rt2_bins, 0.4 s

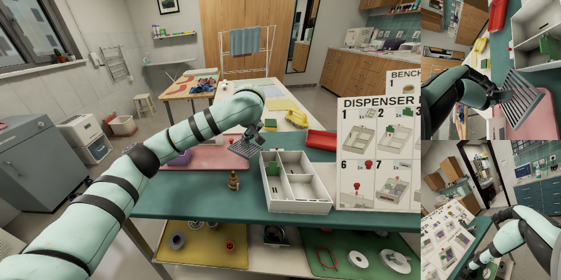R 297 -469 292, 84 39 -38, 42 -91 -1, 81, tips 13 -10 103, 18 89 104, 3 90 105. L 664 145 126, 16 42 -89, -91 41 4, 1, tips 13 -32 104, 19 -46 106, 6 -45 105. Base. Head 25 21. Camera 208 38 436, 73 40 -55, 42 -90 -11

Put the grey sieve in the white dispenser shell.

0 128 128 128 128 128 128 0 128 128 128 128 128 128 128 128 128 129 63 140 129 134 42 255 128 128 128 128 128 128 128 128 128 128 128 128 128 128
